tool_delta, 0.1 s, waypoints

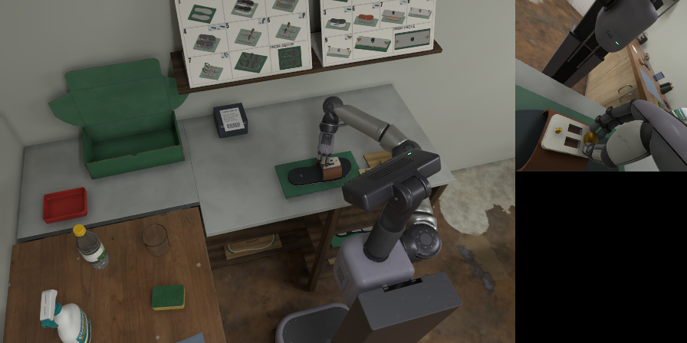R 265 1180 932, 0 100 0, -23 0 -97, 14, tips 13 26 105, 20 53 105, 5 52 105, -8 34 55. Base. Camera 1274, 1 80 60, 100 -2 0

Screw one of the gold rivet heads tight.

R500501499500500502499t500503499i500500500m500500500r500500500 B500500500
